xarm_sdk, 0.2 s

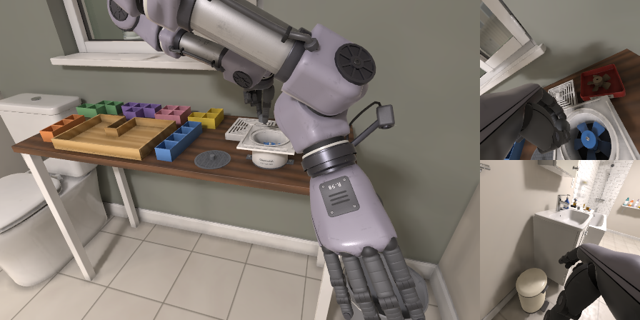R 606 -69 134, 41 15 -90, 35 -94 0, 96, tips 15 -12 123, 26 105 124, 5 106 125, -16 106 122, -40 102 103. L 282 333 136, 1 1 -100, 51 -86 0, 17, tips 15 -30 124, 22 -62 126, 5 -63 125, -12 -43 56, -28 -40 51. Base. Camera 553 -344 427, -40 76 -51, 90 44 -3
right.set_servo_cartesian([606.1, -69.0, 133.7, 180.0, -25.8, 20.2])
right.set_gripper_position(850)
right.move_thumb(15.0, -12.1, 123.1)
right.move_index(25.9, 105.4, 124.4)
right.move_middle(5.0, 106.3, 125.3)
right.move_ring(-16.1, 106.2, 121.7)
right.move_little(-39.7, 102.0, 103.2)
left.set_servo_cartesian([282.0, 332.7, 136.0, 180.0, -0.7, 30.6])
left.set_gripper_position(152)
left.move_thumb(14.8, -30.2, 124.1)
left.move_index(21.8, -62.1, 126.1)
left.move_middle(5.0, -62.7, 125.0)
left.move_ring(-11.8, -43.0, 55.6)
left.move_little(-27.7, -39.8, 50.9)
base.move(0.0, 0.0, 0.0)

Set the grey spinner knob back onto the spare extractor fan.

right.set_servo_cartesian([605.6, -68.8, 133.5, 180.0, -25.8, 20.2])
right.move_thumb(15.0, -12.0, 123.1)
left.set_servo_cartesian([299.2, 330.7, 108.3, 180.1, -0.1, 51.0])
left.set_gripper_position(22)
left.move_thumb(19.1, -60.7, 111.3)
left.move_index(19.8, -42.9, 118.9)
left.move_middle(5.0, -48.7, 118.2)
left.move_ring(-11.6, -42.6, 55.9)
left.move_little(-27.5, -39.8, 50.9)
base.move(-0.2, 0.1, 0.0)
